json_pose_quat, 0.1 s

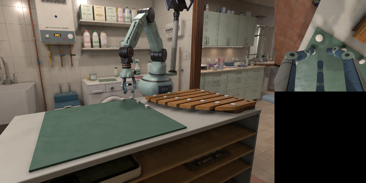R 248 -423 76, 1 -1 -100, 100 0 1, 39, tips 0 -27 147, 24 14 146, -24 14 146. Base. Camera 1191 -820 294, -88 43 -21, 45 89 -3
{"arm": {"position": [0.248, -0.423, 0.076], "rotation": [0.007, 0.707, 0.707, 0.002], "gripper": 0.039, "thumb": [0.000, -0.027, 0.147], "index": [0.024, 0.014, 0.146], "middle": [-0.024, 0.014, 0.146]}, "base": [0.000, 0.000, 0.000]}

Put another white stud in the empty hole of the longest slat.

{"arm": {"position": [0.230, -0.452, 0.063], "rotation": [0.006, 0.707, 0.707, -0.003], "thumb": [0.000, -0.028, 0.147], "index": [0.023, 0.013, 0.146]}}
